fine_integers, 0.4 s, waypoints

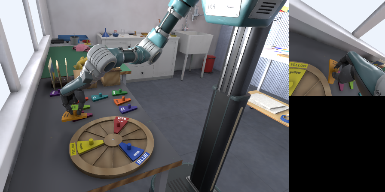R 562 -115 81, 1 0 -100, 90 -43 0, 2, tips 15 34 124, 16 58 126, 7 44 65, -10 41 57, -21 40 52. Base. Camera 573 451 425, -40 -79 -46, -90 42 6
56241,-11524,8072,26600,16709,98,196,1511,3424,12447,1569,5848,12574,651,4391,6499,-959,4133,5694,-2139,4039,5191,0,0,0

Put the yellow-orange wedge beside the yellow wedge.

52357,-4056,7606,28348,13586,28,23,1607,4267,12224,1689,5023,12324,650,4493,6333,-1058,4222,5631,-2104,4043,5189,-11,-10,-1
